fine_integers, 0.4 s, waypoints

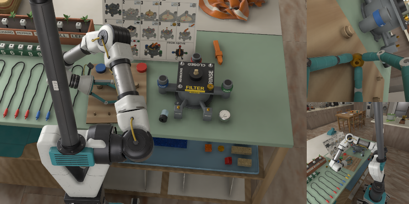R 470 -114 25, 0 -93 -37, -87 -18 46, 19, tips 0 -17 199, 14 6 199, -11 8 199. Base. Camera -538 -305 1411, 57 4 -82, 4 -100 -2
46998,-11358,2457,17389,-10093,6827,1859,0,-1743,19870,1446,639,19890,-1141,785,19889,0,0,0

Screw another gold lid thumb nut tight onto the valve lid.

47023,-11385,2552,17374,-10080,6851,406,0,-89,19339,-413,-530,19179,410,-932,19109,-5,3,2
